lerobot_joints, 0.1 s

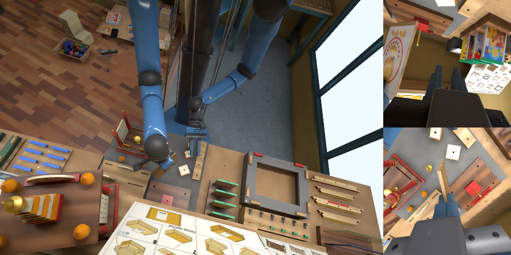R joints -22 29 79 7 -110 -120, 545 1 1035, -8 9 -99, 59 81 3, 4. L joints -39 -19 108 -55 -59 -110, 451 118 986, 84 22 -50, -26 97 0, 21. Torso joints 828. Base. Camera 764 65 1822, -47 1 -89, -22 97 13
{"right_j1.pos": -22.1, "right_j2.pos": 28.9, "right_j3.pos": 79.3, "right_j4.pos": 7.0, "right_j5.pos": -110.5, "right_j6.pos": -119.5, "right_grip.pos": 4, "left_j1.pos": -38.5, "left_j2.pos": -18.8, "left_j3.pos": 108.5, "left_j4.pos": -54.6, "left_j5.pos": -58.6, "left_j6.pos": -109.6, "left_grip.pos": 22, "t1.pos": 828.0, "forward.pos": 0.0, "left.pos": 0.0, "turn_left.pos": 0.0}

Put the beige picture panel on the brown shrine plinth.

{"right_j1.pos": -20.2, "right_j2.pos": 27.9, "right_j3.pos": 81.4, "right_j4.pos": 8.4, "right_j5.pos": -111.0, "right_j6.pos": -111.9, "right_grip.pos": 0, "left_j1.pos": -38.6, "left_j2.pos": -18.8, "left_j3.pos": 108.5, "left_j4.pos": -54.7, "left_j5.pos": -58.6, "left_j6.pos": -109.6, "left_grip.pos": 22, "t1.pos": 828.0, "forward.pos": 0.0, "left.pos": 0.0, "turn_left.pos": 0.0}
